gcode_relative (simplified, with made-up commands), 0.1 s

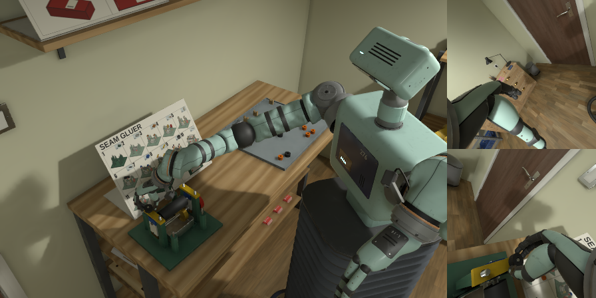R 660 -159 158, 0 0 -100, 94 -35 0, 24, tips 13 21 104, 21 57 105, 5 58 105. L 318 392 476, 0 0 -100, -94 -34 0, 81, tips 13 10 103, 18 -89 104, 3 -90 105. Base. Camera 608 659 992, -18 -77 -61, -97 23 0

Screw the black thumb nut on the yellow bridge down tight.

T1 G91 G1 X0.0 Y0.0 Z0.0 A-0.1 B0.0 C11.0 S29.7
T1 M100 (thumb) 0.0 -1.2 0.0
